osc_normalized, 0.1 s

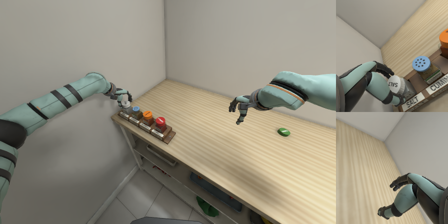R 495 -238 177, 0 0 -100, 100 0 0, 56, tips 13 5 104, 18 73 105, 3 73 105. L 642 279 100, 1 0 -100, -92 38 -1, 55, tips 13 -6 105, 18 -74 106, 4 -73 105. Base. Camera 160 6 494, 73 5 -68, 6 -100 -1

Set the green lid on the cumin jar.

[0.006, -0.034, -0.011, -0.001, -0.001, -0.021, -0.40, -0.001, -0.007, 0.000, 0.000, 0.011, 0.000, 0.000, 0.007, 0.000, 0.000, 0.000, 0.000, 0.000, 0.000, 0.000, -0.36, 0.000, 0.000, 0.000, 0.000, 0.000, 0.000, 0.000, 0.000, 0.000, 0.000, 0.000, 0.000]
